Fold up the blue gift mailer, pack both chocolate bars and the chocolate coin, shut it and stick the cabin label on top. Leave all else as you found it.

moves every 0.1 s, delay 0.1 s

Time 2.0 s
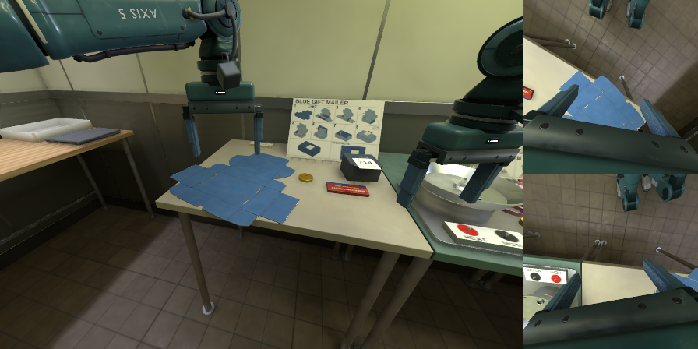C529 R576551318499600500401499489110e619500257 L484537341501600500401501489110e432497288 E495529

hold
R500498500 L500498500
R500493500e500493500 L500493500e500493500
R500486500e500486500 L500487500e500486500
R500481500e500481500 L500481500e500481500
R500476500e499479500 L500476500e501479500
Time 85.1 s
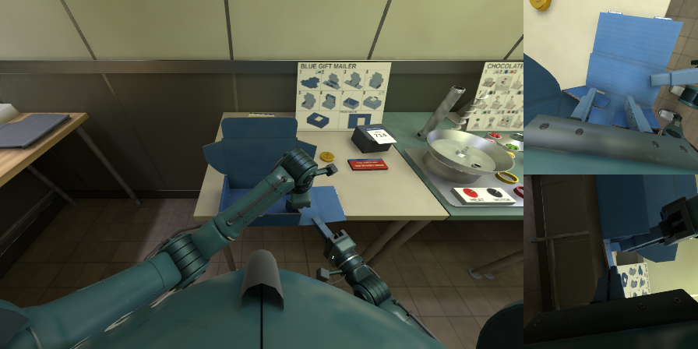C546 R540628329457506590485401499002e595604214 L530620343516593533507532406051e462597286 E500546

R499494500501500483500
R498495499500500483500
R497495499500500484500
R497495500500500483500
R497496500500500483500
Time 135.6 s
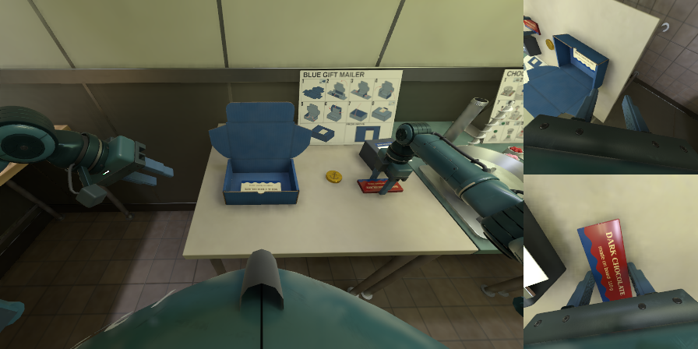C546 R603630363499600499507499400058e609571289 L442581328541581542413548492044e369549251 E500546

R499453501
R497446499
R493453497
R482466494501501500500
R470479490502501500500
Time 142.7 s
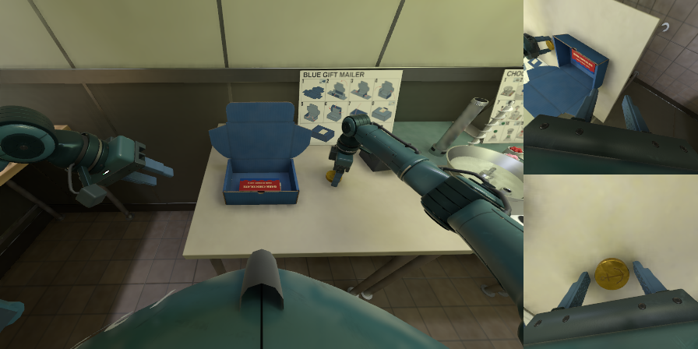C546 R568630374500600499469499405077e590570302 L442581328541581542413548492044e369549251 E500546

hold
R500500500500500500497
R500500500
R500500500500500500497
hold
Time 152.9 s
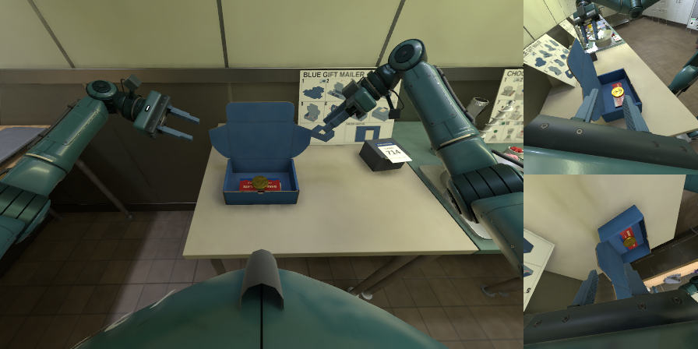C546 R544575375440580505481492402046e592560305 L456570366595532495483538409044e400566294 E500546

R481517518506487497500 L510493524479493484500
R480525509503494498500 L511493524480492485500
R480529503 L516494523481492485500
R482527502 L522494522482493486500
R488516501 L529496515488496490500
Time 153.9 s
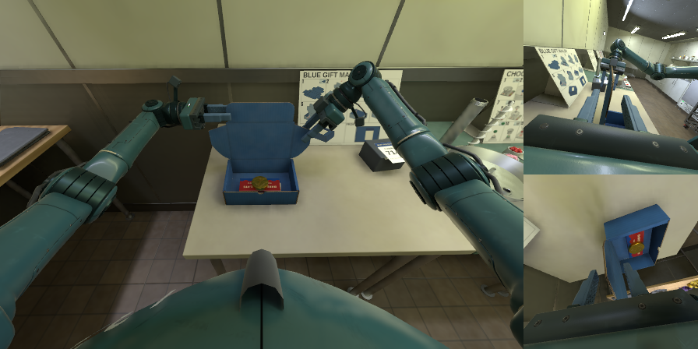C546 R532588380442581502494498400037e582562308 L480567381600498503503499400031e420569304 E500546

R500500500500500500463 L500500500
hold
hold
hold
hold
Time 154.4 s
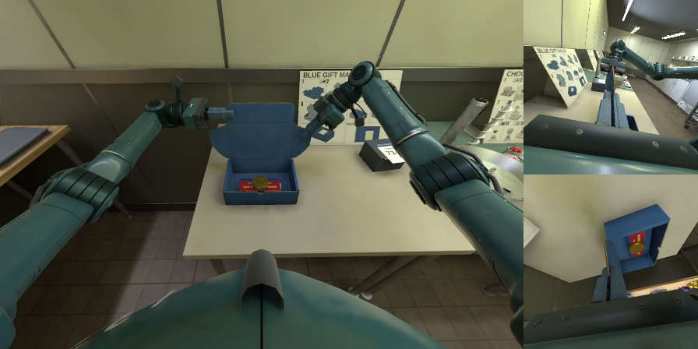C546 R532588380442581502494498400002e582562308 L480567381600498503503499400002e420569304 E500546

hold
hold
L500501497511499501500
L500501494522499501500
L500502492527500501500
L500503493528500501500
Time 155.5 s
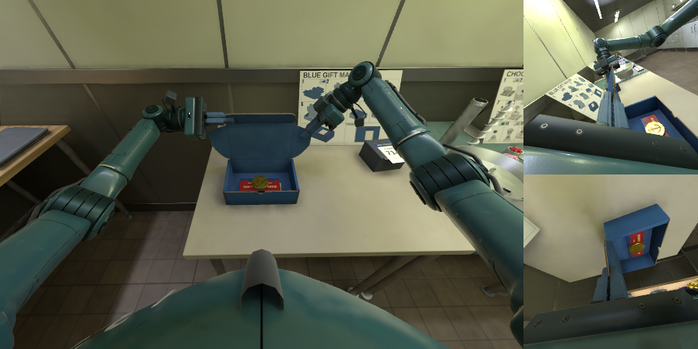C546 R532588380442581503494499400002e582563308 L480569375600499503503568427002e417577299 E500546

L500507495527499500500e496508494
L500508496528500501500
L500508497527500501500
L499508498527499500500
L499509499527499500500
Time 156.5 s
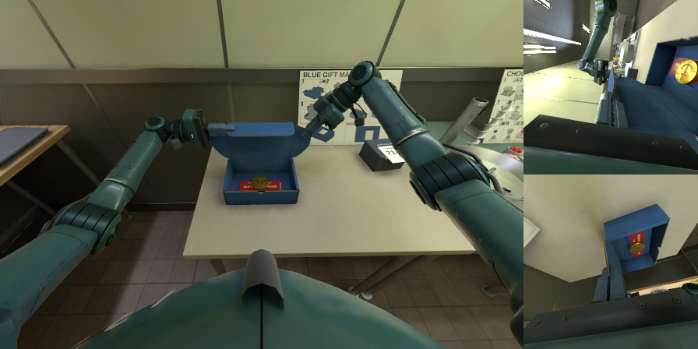C546 R532588380442581503494499400002e582562308 L480577372600499503500598519002e419583296 E500546

L499509504527499500500
L499509505527499500500
L499508505524499500500
L499504502508499500500e498499500
L500499499491499499510
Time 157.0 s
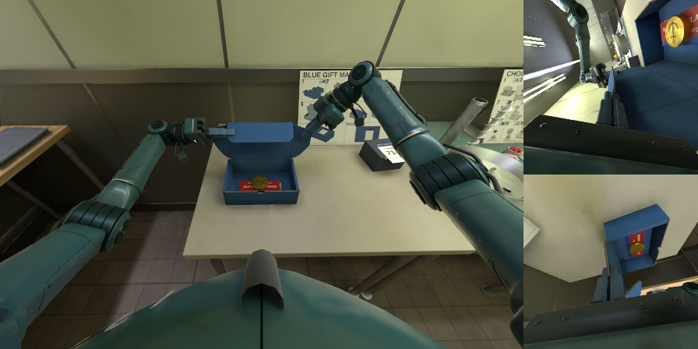C546 R532588380442581502494499400002e582562308 L480580374600499503499583555002e421583297 E500546

L499497498482499499500
L495497498482500499500
L475499499488500499500
L453499499495500500503
L448500500503502504500
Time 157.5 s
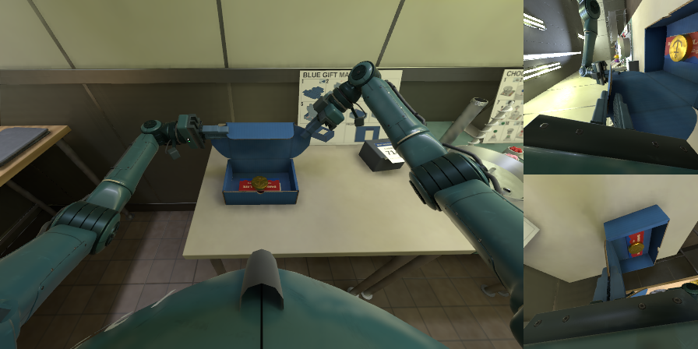C546 R532588380441581502494498400002e582562308 L470579373600499504499593535015e416582295 E500546

L459497502510506508504
L476497504515509512500
L486496505519510515505
L493496505520511516500
L496496505520511516505
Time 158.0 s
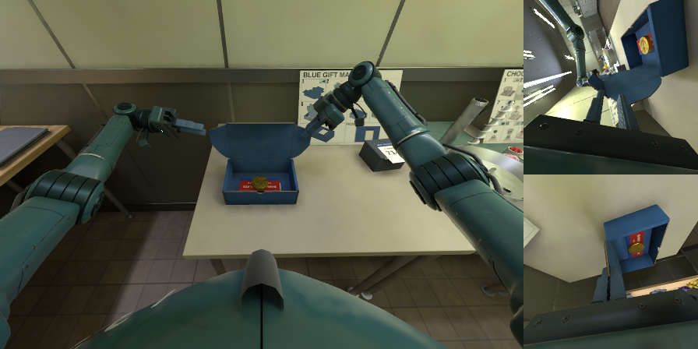C546 R532588380441581502494498400002e582562308 L457577374597522492487578561024e416564304 E500546

L498496505520510516500
L498497505520510516504
L499497505520511516500
L500497505520510516505
L500498505520510516500
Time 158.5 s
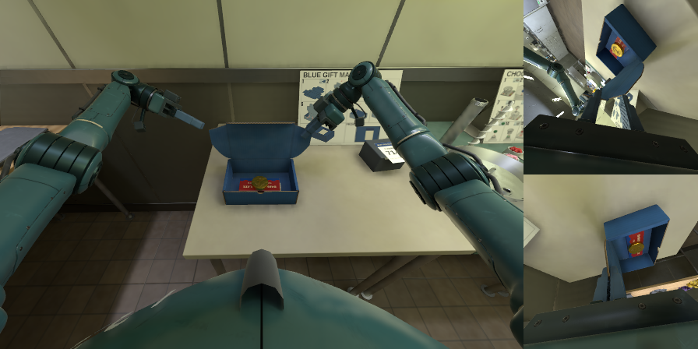C546 R532588380441581502494498400002e582562308 L456575377584553489483545588038e418553308 E500546

L501500505521510517505
L503501505521510516500
L505505505519510515500e491499496
L510512504515508512500e494504496
L515519503511506509500
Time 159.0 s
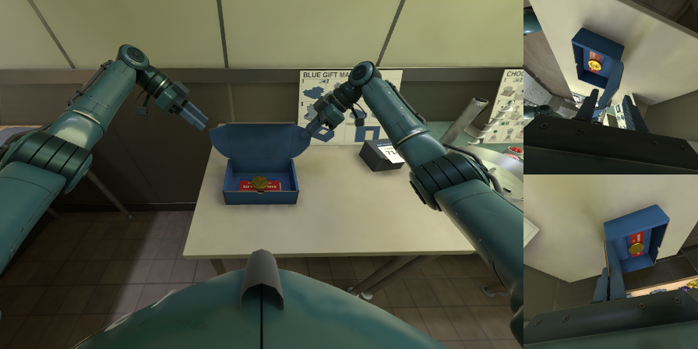C546 R532588380441581502494498400002e582562308 L459577379564577499492508599043e415553307 E500546

L519526501506503505500
L519526501502501501460
L513517500500500500460
L505506500500500500460
L500501500500499500467
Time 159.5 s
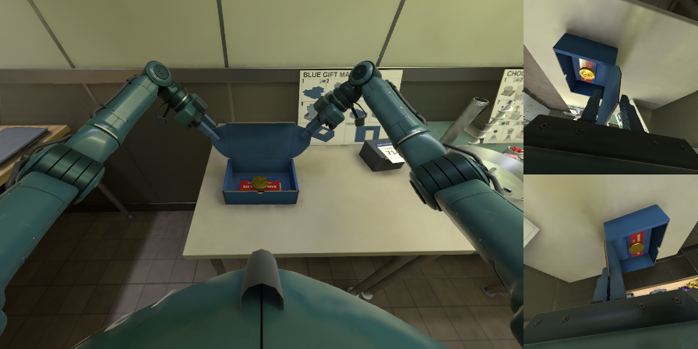C546 R532588380441581502494498400002e582562308 L466587380560580501495502600024e417558307 E500546

hold
L499500500500500500500
hold
hold
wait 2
R500501495505507500500 L500500495504492500500
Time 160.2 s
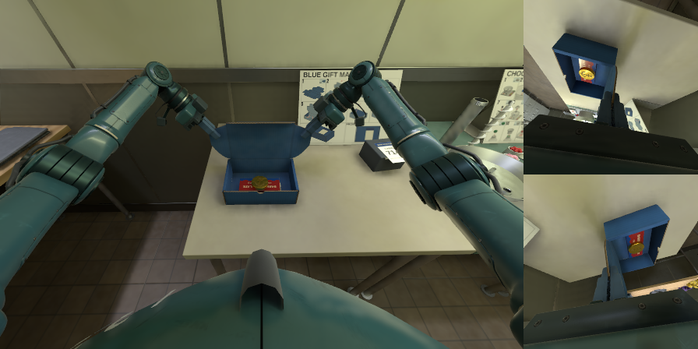C546 R532588380441581502494498400002e582562308 L466587380560580502495502600002e417558307 E500546

R500502489510515501500 L501501490507485499500
R500503485511519502500 L501501486509482499500
R499503486510520502500 L501501486509480498500
R498504488508521503500 L501502487507479498500
R498503490506522504500 L502501489505479497500
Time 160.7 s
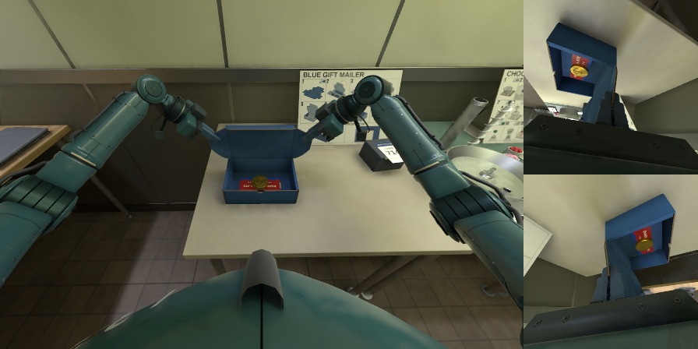C546 R532589375445577532466513407002e596577295 L466588374556577531466488593002e401570293 E500546

R498503492504523504500 L503501491503479496500
R497503493503524505500 L503501492503478496500e489506487
R497504493503524505500 L504501492502478496500
R497504494503523504500 L504501493502478495500
R496504494502522504500 L504502494502478495500
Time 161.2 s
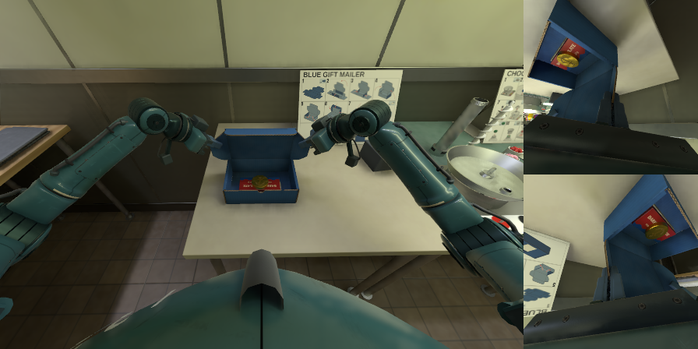C546 R530590370458569559429514431002e598585287 L468589370543570556431485571002e396575286 E500546

R496504495502523505500 L504502495501478494500
R495504495503523505500 L504502495501478494500
R495505495504523505500 L504502495502478494500
R495505495504522506500 L505502495502478494500
R495505496504522506500 L505502496502478494500
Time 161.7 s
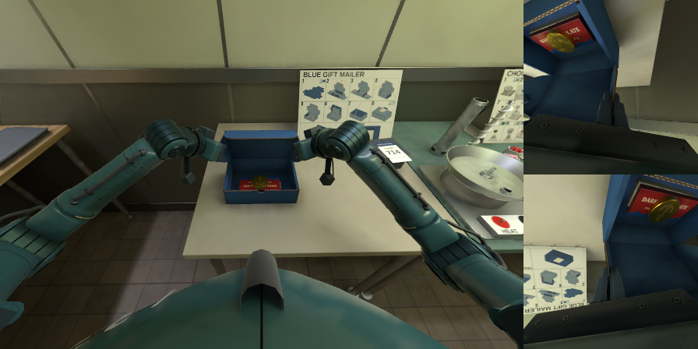C546 R527590367480562575406508468002e588594285 L470590367523563574408490537002e402583284 E500546

R495505496503522506500 L505503497502478493500
R495505497504522507500 L504503497502479493500
R497509494509517506500 L504502497502479493500
R499513490516510503500e502516475 L504502497502479492500
R502518488521504501500e516516466 L503505494507484494500
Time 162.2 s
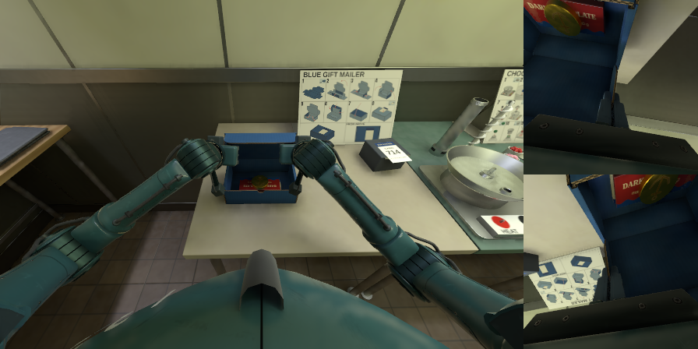C546 R524592364501551586400497502002e579602279 L473592365499557582400500499003e415592286 E500546

R503521487522501499500e519515462 L501509490515492497500
R503524488522500498500e516513462 L498514487520498499500
R503525490521500498500e511510466 L497515488520500500500
R503521493514500498500e506506477 L497516489520501501500
R503513497e501502491 L498516490520501501500
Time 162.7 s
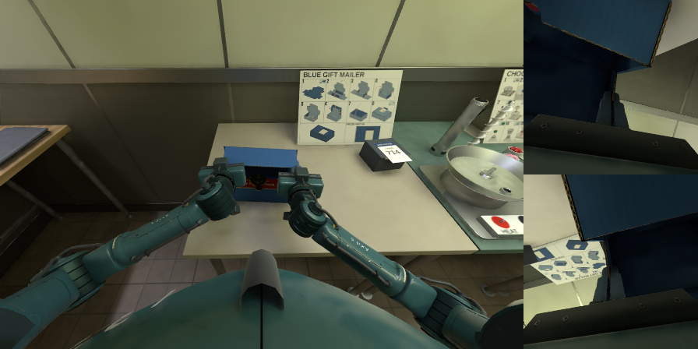C546 R524600358499509600400496500002e587608262 L474598360493526596401505491002e411600273 E500546

L499512492515501501500
L500505496508501501500
hold
R503503501 L499501500
R500500500500500500500
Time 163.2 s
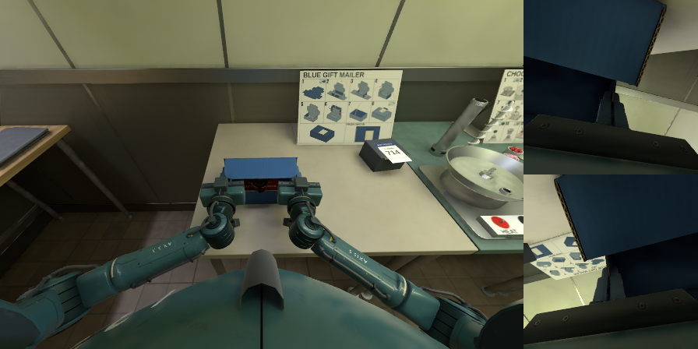C546 R524602357499508600400496499002e587608261 L474602357494511599400504493002e410601268 E500546

hold
hold
hold
hold
R501501501499501500524
R503502501498501500500
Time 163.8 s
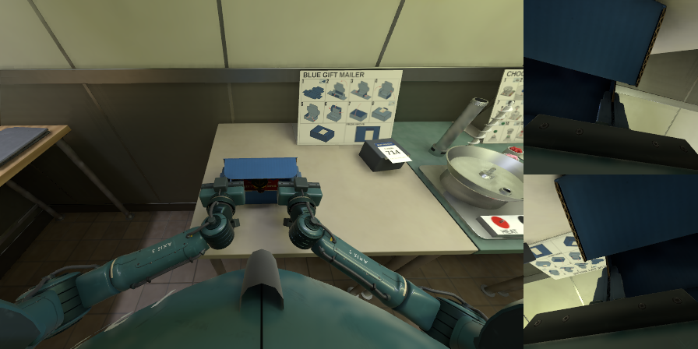C546 R524602357499507600400497499004e587608261 L474602357494511599400504493002e410601268 E500546

R503503501497501500500
hold
hold
hold
R500499489
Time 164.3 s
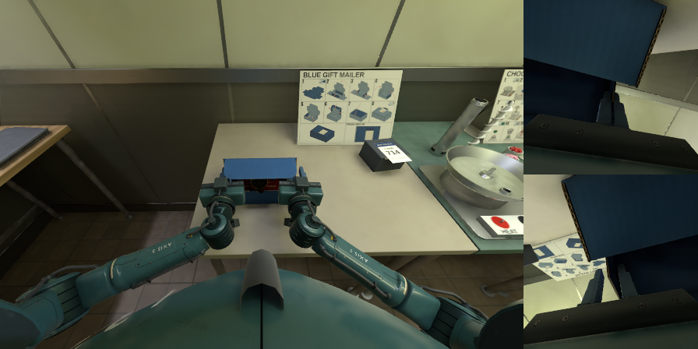C546 R525602357500510600400497500026e587608261 L473602357494510599400504493002e410601268 E500546

R500497469500499500500
R504495463498493499509
R510494475496485498500e547478488
R515493488495478497515e562461499
R516493496494475496500e564448503
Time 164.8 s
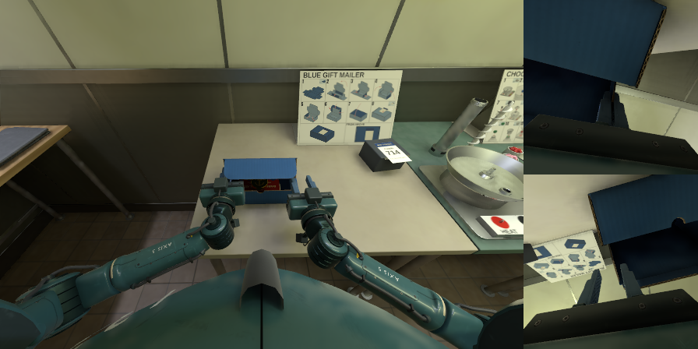C546 R529600345481515597402499481044e605600254 L473602357494510599400504493002e410601268 E500546

R516492501494474496508
R514491502493474497500
R511492502493476497509
R507491502494478497500
R504491502495480497509
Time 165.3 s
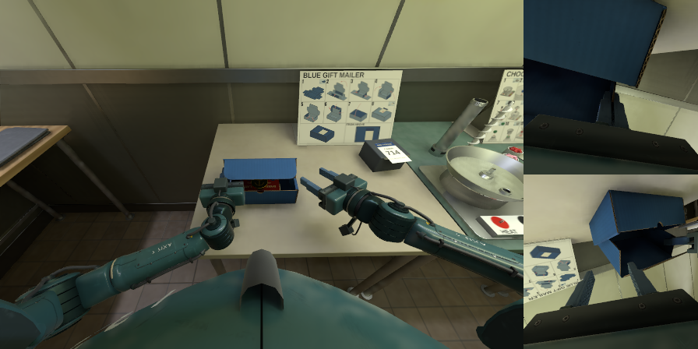C546 R535596345442528576420500440061e627570259 L473603357494510599400504493002e410601268 E500546

R502492502496485498500
R500494502497490499500
R497495501498492499500
R496496501498492499500
R498495501498493499500
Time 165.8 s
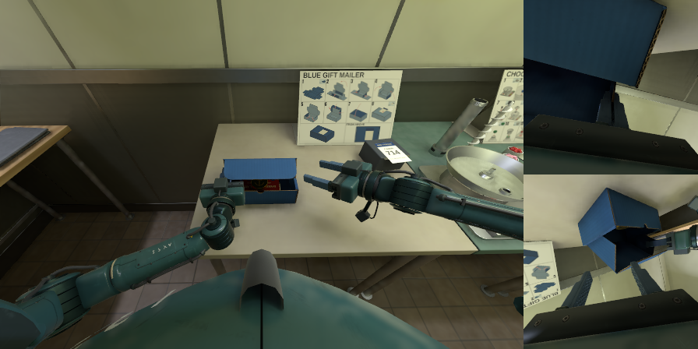C546 R535593346428533561435498424069e630553266 L473603357494510599400504493002e410601268 E500546

R497495501498493499500
R497495501498493499509
R496494502498492499500
R494493502498490499500
R494491503498489498500
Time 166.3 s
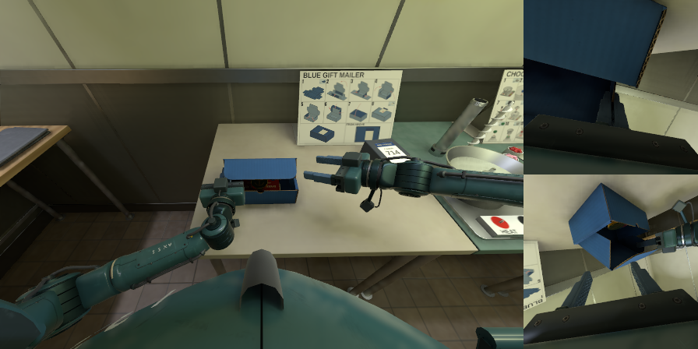C546 R533589347421536549446497416069e627535275 L473603357494510599400504493002e410601268 E500546

R494491503497489498500
R491491504497487498516
R482491505496484497500e472470528
R474494506495484497500e470481530
R470503507497490498500e478503526
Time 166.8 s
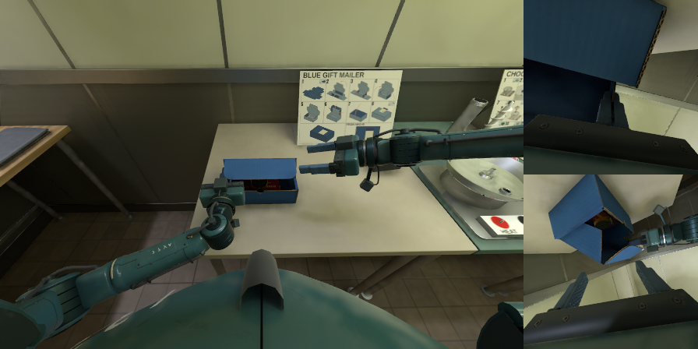C546 R526584349413543525469493405085e615519288 L474602357494510599400504493002e410601268 E500546

R469512508e485518522
R469515508
R473513507500500500500
R485507504
R496502501
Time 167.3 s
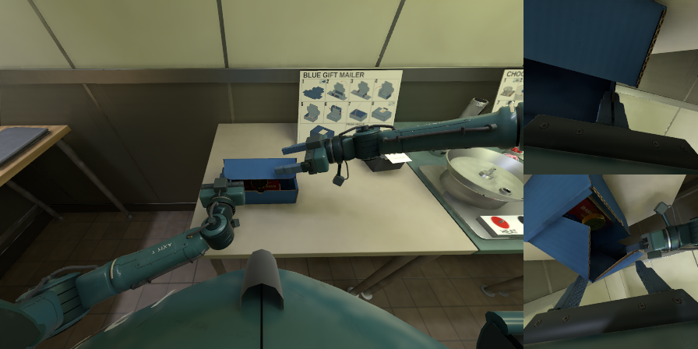C546 R512590352412543521473492404085e607526298 L474602357494510599400504493002e410601268 E500546

hold
hold
hold
R499502500501499500495 L500500500500500499524
R499505500502498500500 L501500497
L501498480500501500500
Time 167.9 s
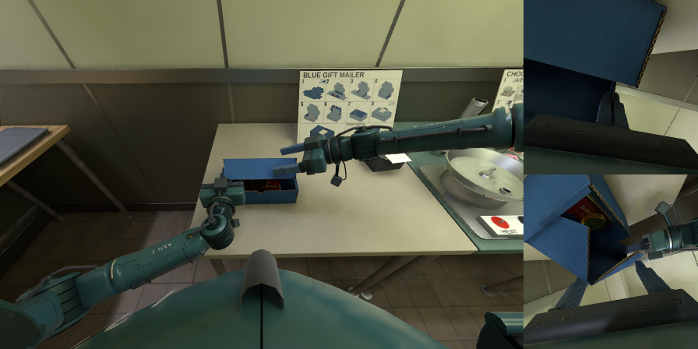C546 R511591352412543521474493404080e607527298 L473602357493510599400505493008e410601268 E500546

L501497464499504501510
L497498468495511504500
L494500483492518507496e458473495
L492502495491521509500e454462502
L492503499490523509497
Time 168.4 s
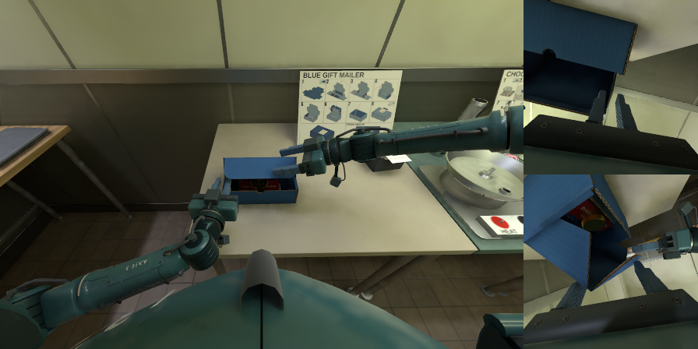C546 R511592352412543520475494403080e607527298 L472602345511519598401498512019e394592262 E500546

L492503501489523509500
L492503501489523508497
L492504502489523508500
L491504502489522509497
L492504502490520508500
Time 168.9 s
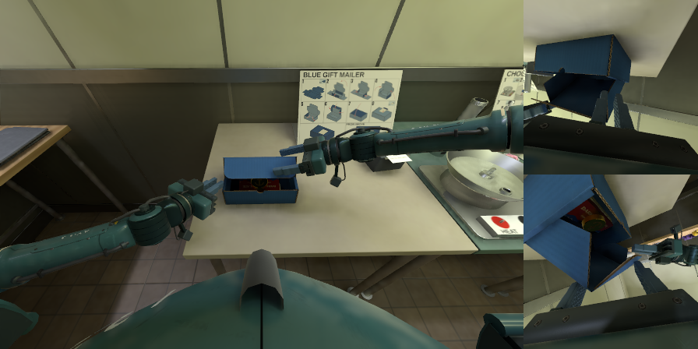C546 R511592352412543520475494403080e607527298 L468603345545541579416490553010e378568264 E500546

L493503502491519507500
L494503501492517506500
L495502501493513504500
L496502501494511504500e501468514
L496502502494511504503e503469515
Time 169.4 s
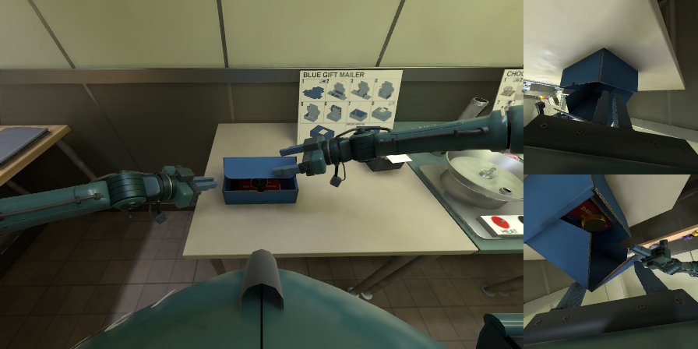C546 R511592352412543520475494403080e607527298 L464604346560556557436491577010e375549270 E500546

L495502503495511505497e504479512
L495503503494512505500e504491509
L497503502494513505500e505502508
L498502503494514505495
L499503507492517506500
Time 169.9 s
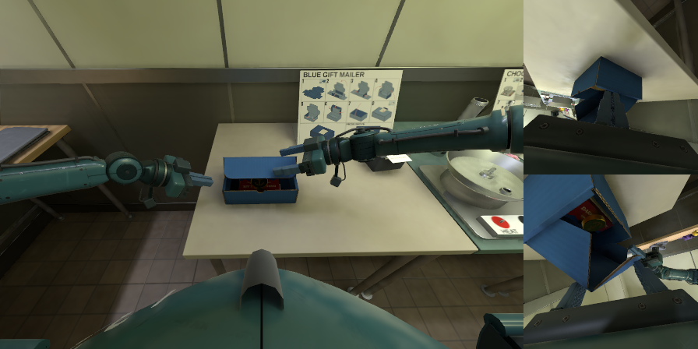C546 R511592352412543520475494403080e607527298 L462606348565566537455495589000e378545276 E500546

L503504513492518506500
L514504523495512504500
L522505531498505502500
L518510524
L509514512e512505511
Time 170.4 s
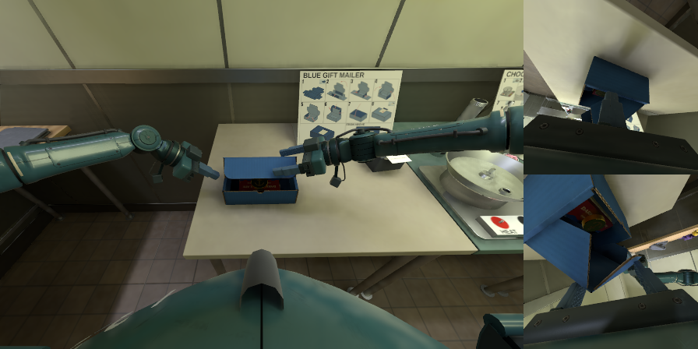C546 R511592352412543520475494403080e607527298 L468608359566573516475501597000e390549291 E500546

L502510504
hold
L500501500
hold
hold
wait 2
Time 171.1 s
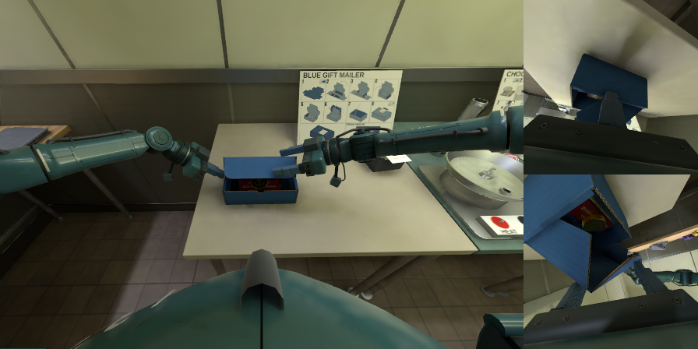C546 R511592352412543520475494403080e607527298 L469611360566573517474501597000e391550292 E500546

R499501499 L500501500
hold
hold
L500501500
L500503500
L500505500
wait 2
R500504500506497498494 L500505500
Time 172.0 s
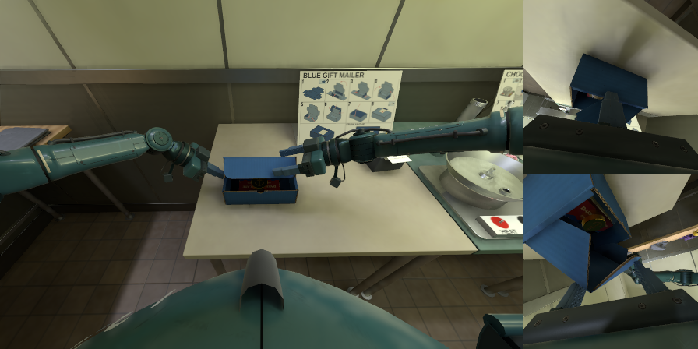C546 R511592352412543521474494404081e607528298 L469611361566573517474501597000e391550292 E500546

R500507500512495497489 L500507500
R500509501514494496500
R500509501514493496493 L500508500
R500509502513493496500
R500509502513493496495
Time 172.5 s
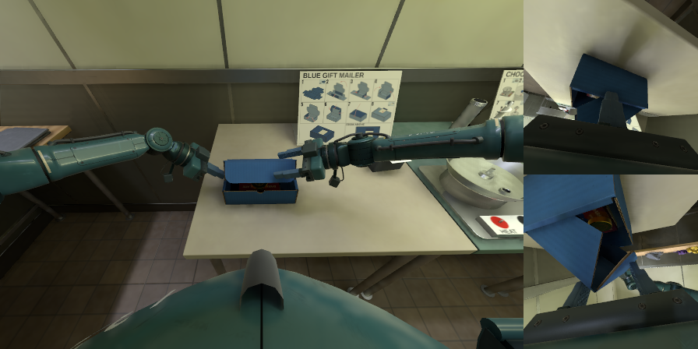C546 R511595352412543521485516403064e608533298 L469612361567573517474501597000e391551292 E500546

R501509503514494496500
R500509502514494497493
R501508503514494497494
R500509502514493496490
R500511502513494496492
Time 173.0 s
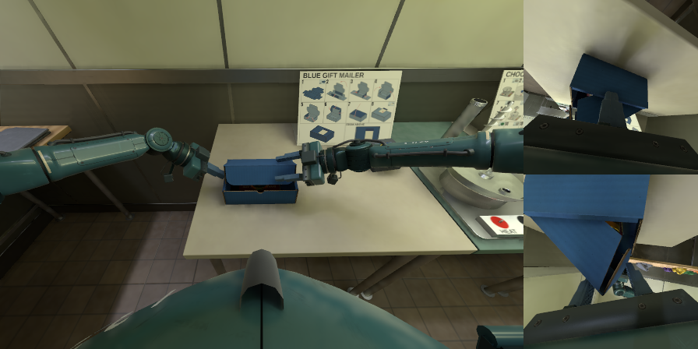C546 R511599352412542521498542409053e609538298 L469611361567573517474501597000e391551292 E500546

R500515499511494496493 L500509500
R500516497506497498500
R500516496501500499500
R500511498
R500505500
